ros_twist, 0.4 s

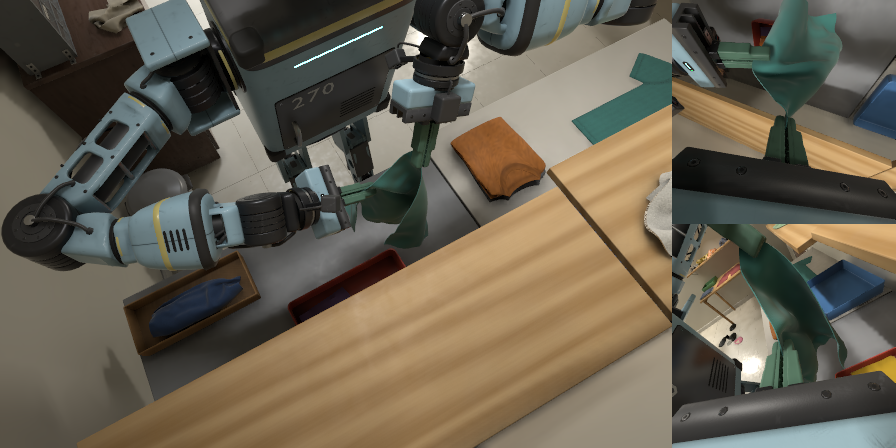R 325 -61 376, 0 90 -43, 95 -14 -29, 2. L 357 17 467, 42 -34 -84, 15 94 -30, 2. Base. Camera 610 -234 1045, -35 13 -93, 47 88 -6

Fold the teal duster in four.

right_twist: {linear: {x: 0.007, y: -0.008, z: 0.043}, angular: {x: -0.04, y: 0.49, z: -0.27}}
right_gripper: {position: 0.003}
left_twist: {linear: {x: 0.001, y: 0.032, z: -0.004}, angular: {x: 0.00, y: 0.00, z: 0.00}}
left_gripper: {position: 0.003}
cmd_vel: {linear: {x: 0.000, y: 0.000}, angular: {z: 0.000}}
